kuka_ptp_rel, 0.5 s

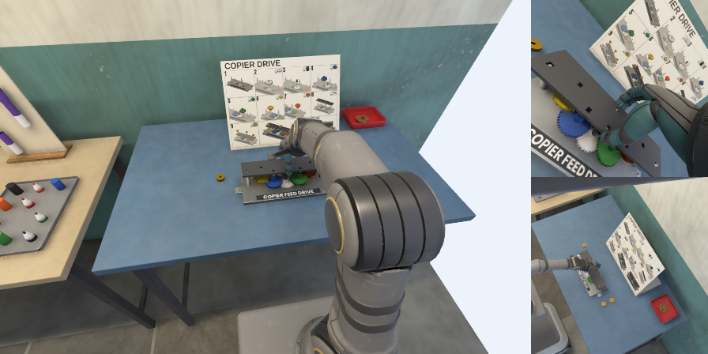R joints -28 9 -32 110 13 26 -12, 526 0 77, 0 0 -100, 100 -1 0, 53, tips 13 8 105, 20 73 105, 6 73 105. Torso joints 441. Base. Head -9 47. Camera 19 146 573, 68 -11 -73, -16 -99 0

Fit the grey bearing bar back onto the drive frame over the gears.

PTP_REL {A1 0.67, A2 1.00, A3 0.62, A4 0.40, A5 1.43, A6 -1.23, A7 -1.15}
GRIP(37.7)
